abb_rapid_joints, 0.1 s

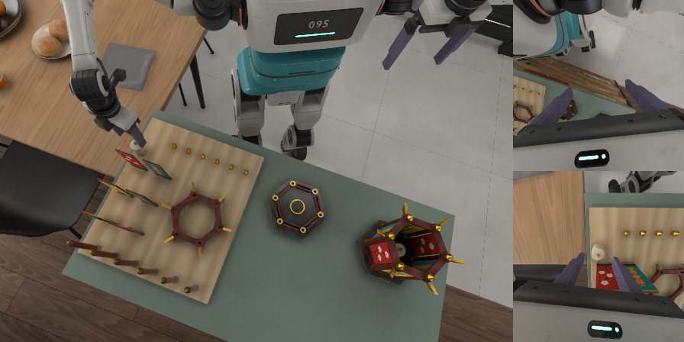R joints 64 117 -77 119 -85 75 -140, 233 -531 940, 0 0 -100, 61 80 0, 68. L joints 124 61 -73 130 136 -112 81, 241 236 1183, 0 0 -100, 0 100 0, 128. Torso joints 391. Base. Camera 674 -260 1772, -32 10 -94, 16 99 5
T_ROB_R: MoveAbsJ [64.1,116.9,-77.1,119.1,-84.8,75.5,-139.8], vmax, fine, tool0;
T_ROB_R: g_MoveTo 68.2;
T_ROB_L: MoveAbsJ [124.4,60.9,-72.7,129.5,136.2,-112.2,80.9], vmax, fine, tool0;
T_ROB_L: g_MoveTo 128.0;
Set_torso [390.9];
Set_base [0.0,0.0,0.0];

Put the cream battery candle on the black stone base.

T_ROB_R: MoveAbsJ [63.9,116.6,-77.8,119.1,-85.2,74.5,-139.6], vmax, fine, tool0;
